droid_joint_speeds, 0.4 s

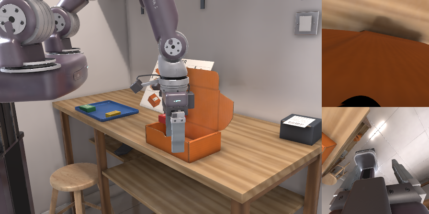R joints 9 22 44 97 0 18 -9, 389 -241 163, -1 0 -100, -1 -100 0, 94. L joints -7 42 35 86 1 17 39, 438 142 100, -1 0 -100, 54 -84 0, 47. Torso joints 849. Base. Camera 292 -905 428, 10 96 -26, 99 -11 -3

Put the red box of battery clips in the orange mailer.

[0.00, 0.00, 0.00, 0.00, 0.00, 0.00, 0.00, 0.00, 0.01, 0.16, 0.00, -0.12, 0.00, -0.05, -0.01, 0.60, 0.000, 0.000, 0.000, 0.000]
